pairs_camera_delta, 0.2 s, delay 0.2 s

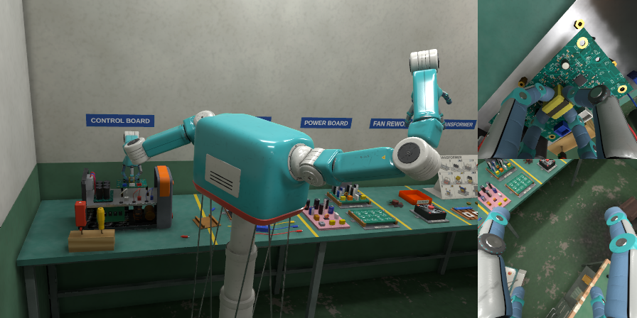R 603 -148 1269, 39 57 72, 30 66 -69, 126, tips 0 -73 123, 72 0 123, 0 72 123, -72 0 123. L -542 99 2013, -8 94 32, 96 -1 28, 21, tips 0 16 122, 13 0 122, 0 -18 123, -15 0 123. Base. Camera 1011, 8 -94 -32

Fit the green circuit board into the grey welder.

R: position x=+0 y=+0 z=+0 middle middle_x=+0 middle_y=+0 middle_z=+0 ring ring_x=+0 ring_y=+0 ring_z=+0 | L: position x=+10 y=+25 z=+24 rotation rx=-0.1 ry=-0.1 rz=+0.4 grip=-15 thumb thumb_x=+0 thumb_y=-32 thumb_z=-26 index index_x=-39 index_y=-1 index_z=-37 middle middle_x=+0 middle_y=+43 middle_z=-42 ring ring_x=+41 ring_y=-1 ring_z=-40 | base forward=+0 left=+0 turn_left=+0.0
